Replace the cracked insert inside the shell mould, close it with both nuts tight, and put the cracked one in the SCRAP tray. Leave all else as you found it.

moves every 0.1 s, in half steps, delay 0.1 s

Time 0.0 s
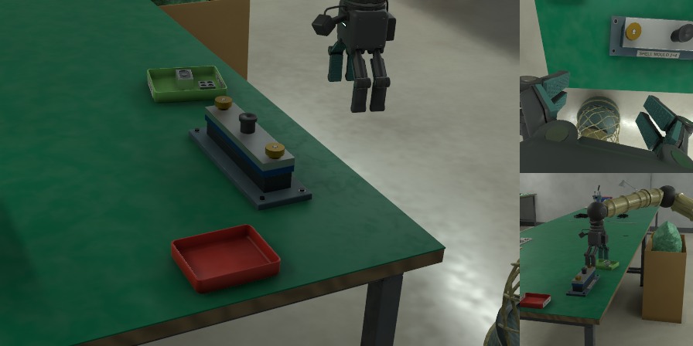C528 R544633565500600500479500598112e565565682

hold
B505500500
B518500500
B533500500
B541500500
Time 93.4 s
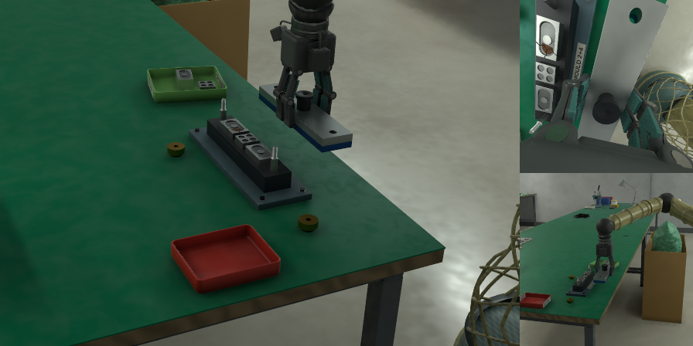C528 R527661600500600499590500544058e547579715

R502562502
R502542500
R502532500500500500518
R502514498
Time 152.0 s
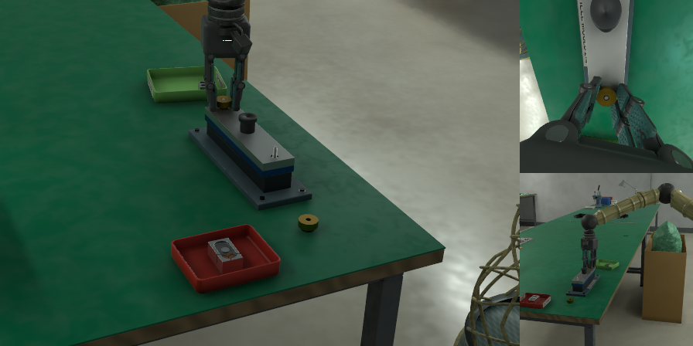C528 R491656611499600500401499485028e551562708

hold
hold
R500498498500486500500
R500500498500458500500
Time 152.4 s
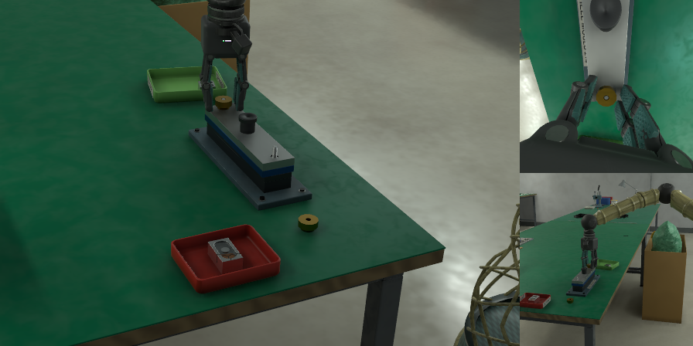C528 R491656611500600500401499485042e551563708

R502500500500430500500
R502500500500408500500
R500500500500398500500
R500500500500396500500
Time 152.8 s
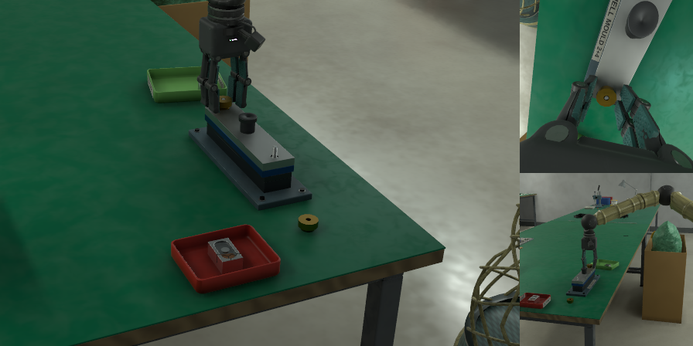C528 R491656611500600500420499441042e550566710

R500500500500396500500e491532513
R502500498500396500500
R500500500500396500500
R500500500500394500500
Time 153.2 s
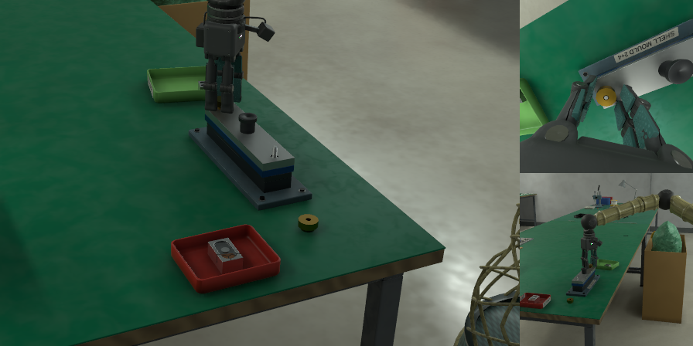C528 R491656611500600500496500400042e548574713

R500498500500396500500
R502500500500396500500
R502500498500396500500
R502500498500394500500e494526506
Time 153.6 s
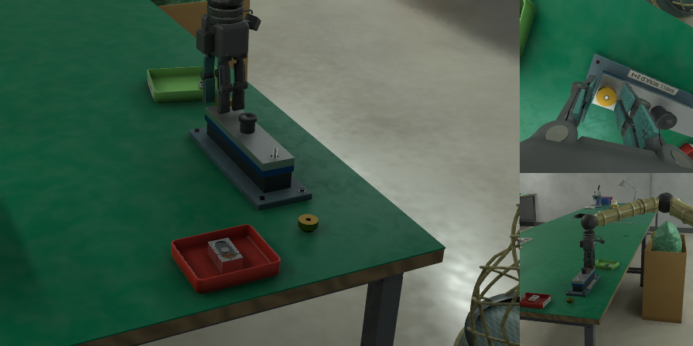C528 R491656611500600500568500426042e547578714

R500500500500394500500
R500500500500396500500
R502500500500396500500
R502498498500394500500
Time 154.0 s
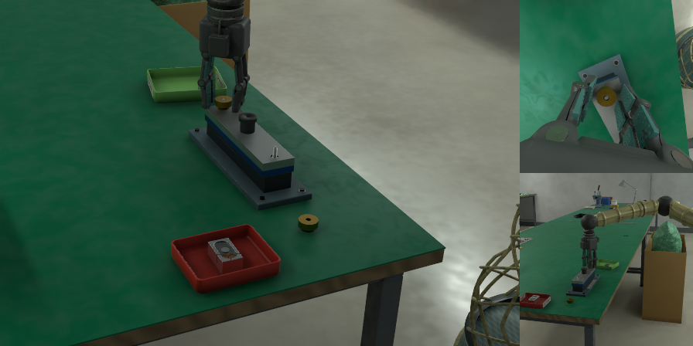C528 R491656611500600500599500487042e546581715

R500498500500396500500
R500500500500396500500e496522504
R500500500500396500500
R500502500500394500500
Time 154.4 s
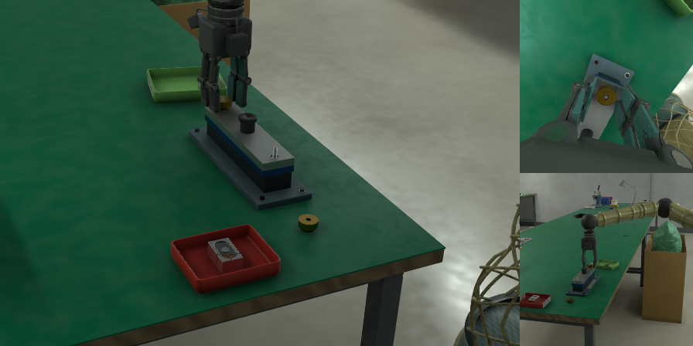C528 R491656611500600500573500569042e545586716

R500498498500394500500
R502500498500396500500
R502500500500400500500
R500500500500404500500e496518500
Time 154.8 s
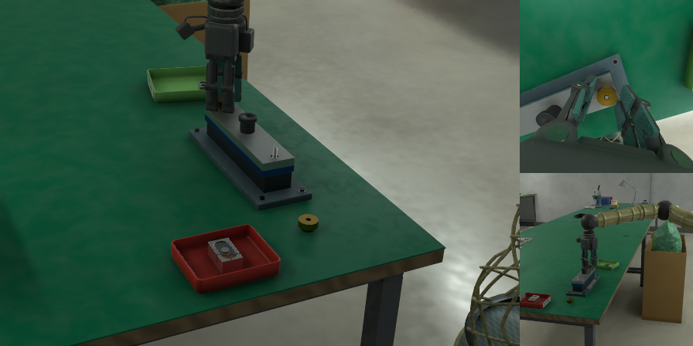C528 R491656610500600500502500600042e545589717

R500498500500412500500
R500500498500432500500
R502500500500464500500
hold
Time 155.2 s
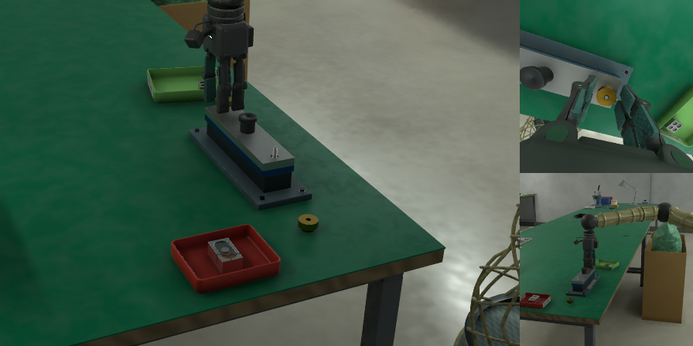C528 R491656611500600500450500586042e545591717

hold
R500500498500500500460
R500500498500500500460
R500500500500500500461
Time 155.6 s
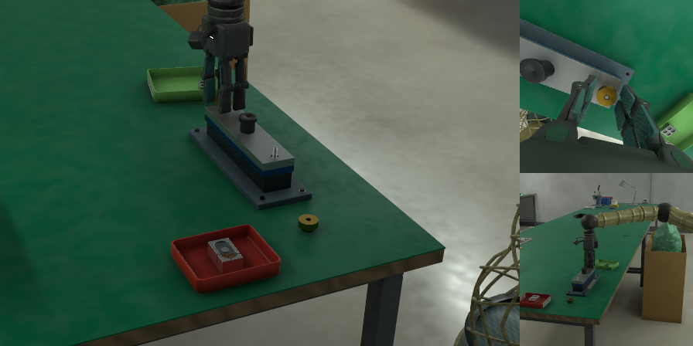C528 R491656610500600500446500584039e545591717

hold
R502498498500508500500
R502498498500530500500
R502500498500554500500
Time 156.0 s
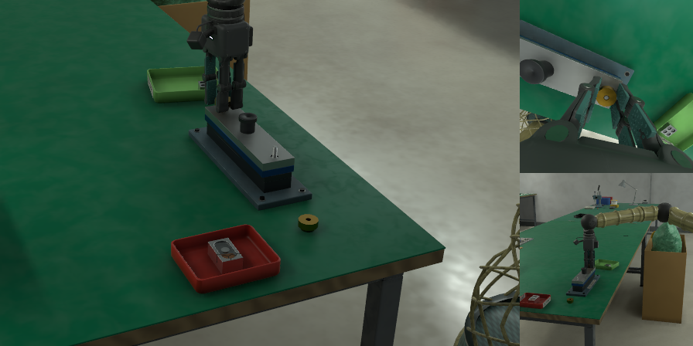C528 R491656611500600500448500585028e545591717

R502500498502580500500
R502500500502596500500e502490498
R502500500500602500500
R502500500500604500500
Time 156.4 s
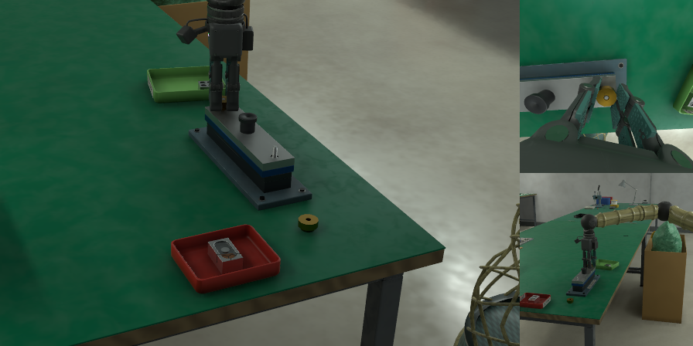C528 R491656611500600500500500600028e545589717

R502500500502604500500
R502500498502604500500e502488496
R502500500500604500500
R502500500500604500500
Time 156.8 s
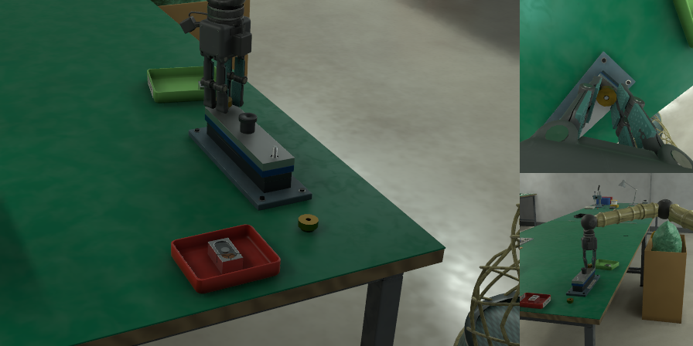C528 R491656611500600500577500564028e546585716

R500500500500604500500
R500500500500602500500
R500500500500602500500e502486496
R500500500500604500500
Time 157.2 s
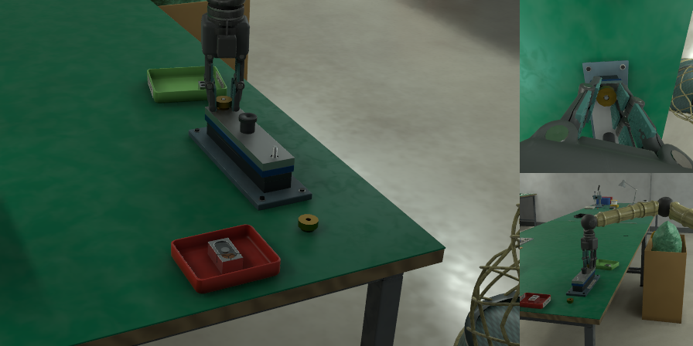C528 R491656611500600500600500501028e546582716

R500500500500604500500
R500500500500602500500
R500500500500602500500
R500500500500604500500e504484496
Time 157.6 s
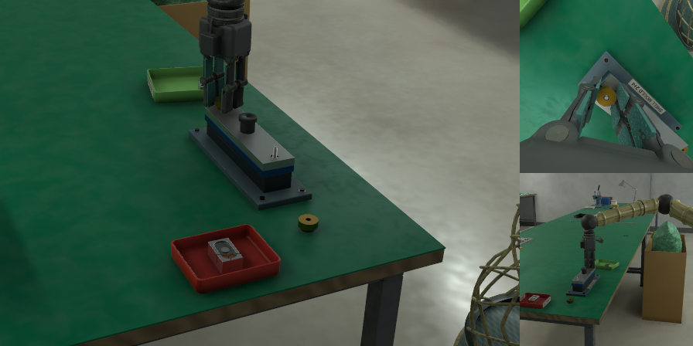C528 R491656611500600500565500424028e547576714

R500500500500602500500
R500500500500602500500
R500500500500604500500
R500500500500604500500
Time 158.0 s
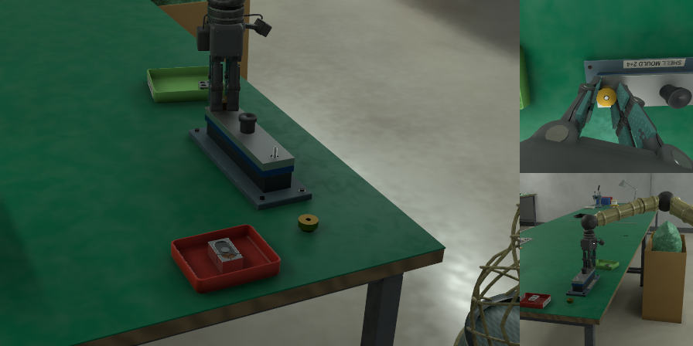C528 R491656611500600500503500400028e548574713

R500500500500604500500
R500500500500604500500e505480492
R500500500500600500500
R500500500500592500500
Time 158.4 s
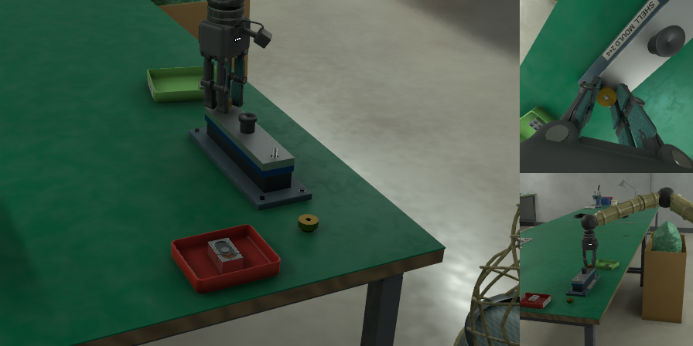C528 R491656611500600500432500427028e549568711

R500500500500580500500
R500500500500568500500
R500498500500552500500
R500498500500530500500
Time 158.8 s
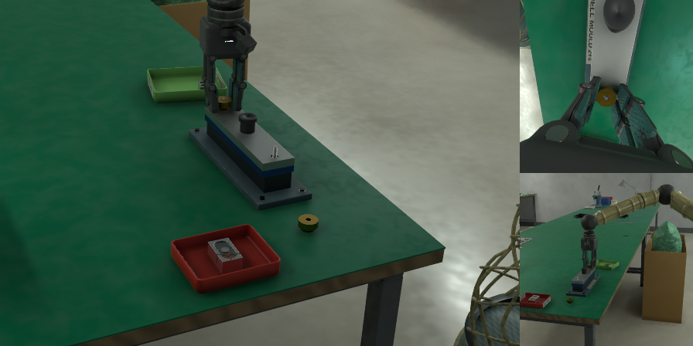C528 R491656611500600500403500477029e550564709

hold
hold
R500498500502502500518
hold
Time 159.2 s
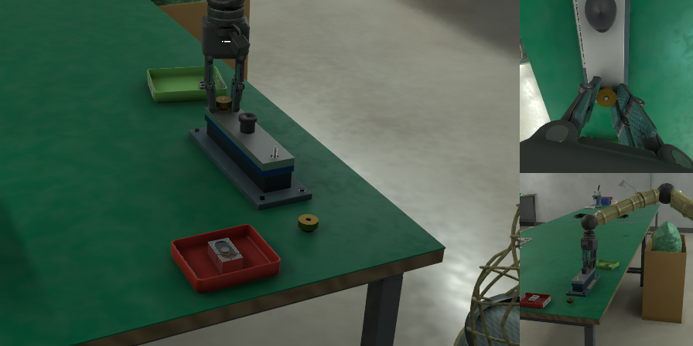C528 R491656611500600500401500489029e551563708

hold
R500500500500500500500
R500500500
hold
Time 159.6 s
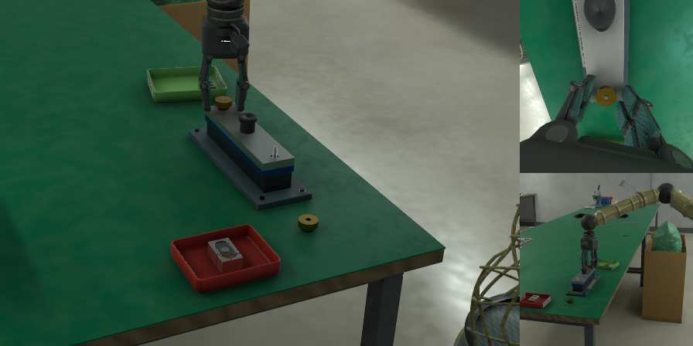C528 R491656611500600500400500490047e551562708

hold
R502472498500492500500
R504446494500480500500
R516438473500452500500
R530450443500424500500e494502478
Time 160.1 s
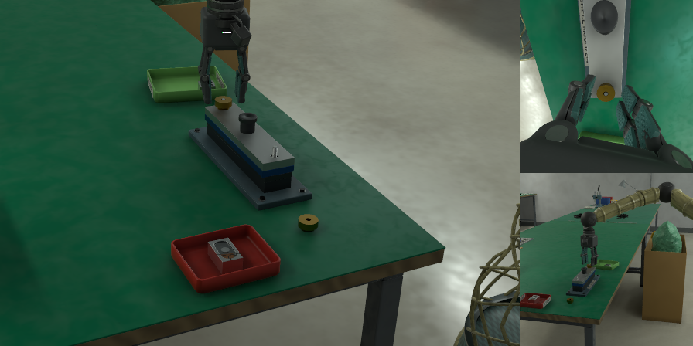C528 R491650610500600500401500483047e552560708

R538472421500416500500
R543492412500420500500
R549500408500422500500
R549500406500422500500
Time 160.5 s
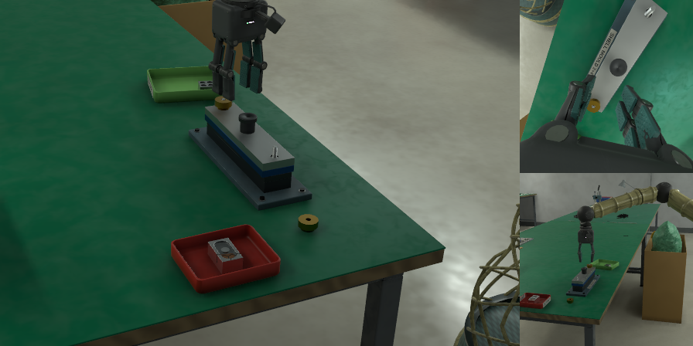C528 R500643592499600500433500426047e549562697

R547502406500424500500
R547500406500424500503
R549500406500424500500
R549500406498424498500
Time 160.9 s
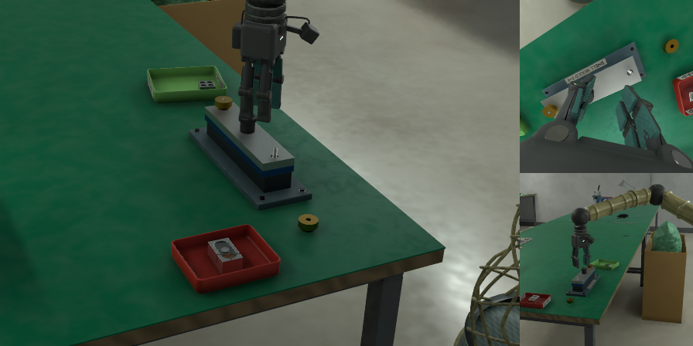C528 R508643574500600500477500403047e547564686

R549500408498424498500e490528431
R547502410500422500500
R545508410500418500500
R545520412498414500500
